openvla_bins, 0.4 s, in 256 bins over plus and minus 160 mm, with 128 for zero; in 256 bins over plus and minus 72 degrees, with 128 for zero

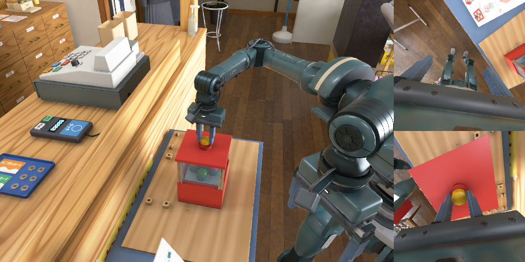R 28 26 986, -1 79 61, -94 -22 27, 30. L 202 161 496, -1 79 61, -42 -55 72, 110. Base. Camera 876, 1 -79 -61

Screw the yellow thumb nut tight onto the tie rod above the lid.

127 128 128 128 129 129 95 128 128 128 128 128 128 255 128 128 128
